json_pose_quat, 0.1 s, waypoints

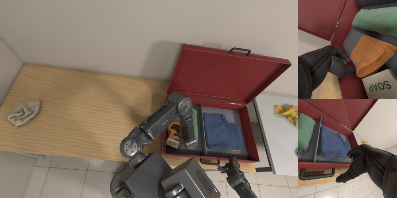R 484 -209 987, 10 2 -99, 98 16 11, 71, tips 13 -2 105, 18 81 105, 3 81 105, -11 81 102, -23 82 89. L 417 134 884, -21 24 -95, -75 -66 0, 22, tips 13 -24 104, 18 -58 105, 4 -59 105, -10 -59 102, -23 -61 92. Base. Camera -13 129 1965, 38 26 -89, 74 -66 12
{"right": {"position": [0.484, -0.209, 0.987], "rotation": [0.034, 0.648, 0.760, 0.040], "gripper": 0.071, "thumb": [0.013, -0.002, 0.105], "index": [0.018, 0.081, 0.105], "middle": [0.003, 0.081, 0.105], "ring": [-0.011, 0.081, 0.102], "little": [-0.023, 0.082, 0.089]}, "left": {"position": [0.417, 0.134, 0.884], "rotation": [0.067, -0.898, 0.409, 0.149], "gripper": 0.022, "thumb": [0.013, -0.024, 0.104], "index": [0.018, -0.058, 0.105], "middle": [0.004, -0.059, 0.105], "ring": [-0.010, -0.059, 0.102], "little": [-0.023, -0.061, 0.092]}, "base": [0.000, 0.000, 0.000]}

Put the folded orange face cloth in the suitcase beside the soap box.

{"right": {"position": [0.484, -0.208, 0.988], "gripper": 0.070, "middle": [0.003, 0.082, 0.105]}, "left": {"position": [0.416, 0.139, 0.870], "rotation": [0.066, -0.896, 0.415, 0.142], "gripper": 0.024, "thumb": [0.013, -0.021, 0.104], "index": [0.018, -0.059, 0.105], "middle": [0.004, -0.058, 0.105], "ring": [-0.011, -0.060, 0.102]}}
